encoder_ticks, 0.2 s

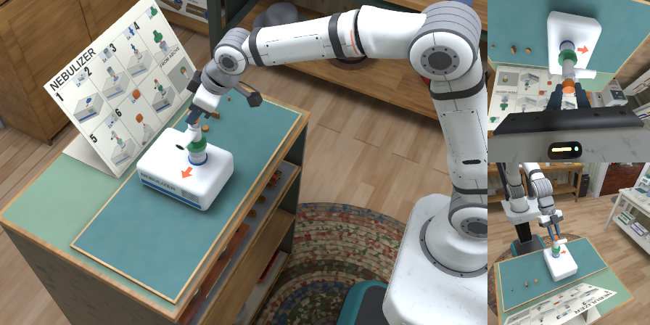R joints -3 20 95 4 38 -9, 687 45 254, 46 7 -89, -16 99 0, 24. Torso joints 497. Camera 242 732 1105, 26 -56 -79, -91 -41 -1
2012,2280,3126,2098,2475,1946,24,497

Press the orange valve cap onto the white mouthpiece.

2011,2279,3126,2098,2475,1947,0,497
